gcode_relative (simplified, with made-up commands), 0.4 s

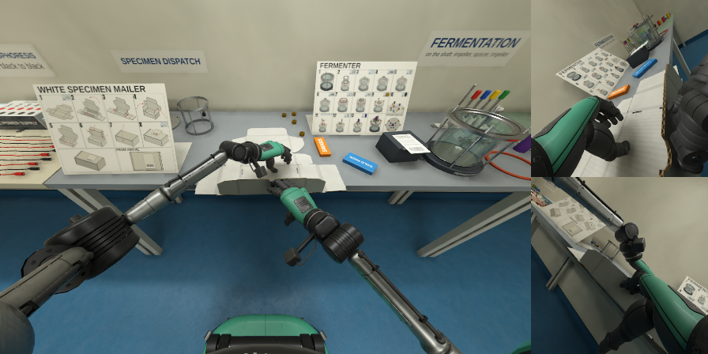R 441 -41 845, 47 29 -83, 72 42 55, 96, tips 15 -12 123, 21 104 125, 4 109 125, -11 102 122, -28 104 102. L 611 -57 848, 22 -31 -92, -53 76 -39, 39, tips 13 -22 125, 21 -76 125, 4 -76 125, -12 -77 122, -28 -78 109. Base. Head 0 40. Camera 135 0 1297, 68 0 -73, 0 -100 0

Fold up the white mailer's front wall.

T1 G91 G1 X21.2 Y-5.2 Z1.6 A-3.2 B4.9 C-0.7 S96.0
T1 M100 (middle) 0.0 -1.3 -0.1
T1 M100 (ring) -1.8 2.5 -0.5
T1 M100 (little) -0.3 -3.0 2.2
T2 G91 G1 X0.0 Y0.6 Z-1.1 A0.0 B0.0 C0.0 S58.6
T2 M100 (thumb) 1.4 3.8 -1.2
